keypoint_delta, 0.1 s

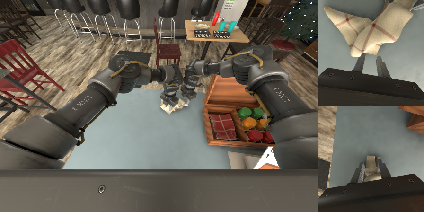R 203 620 496, 6 100 6, 47 2 -88, 39. L 65 605 421, 1 100 0, 72 0 -69, 32. Base. Head 0 54. Camera 662, 0 81 58, 100 0 0

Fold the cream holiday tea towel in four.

R500514500500500501500500501 L501503500499501501499501501 B500500500
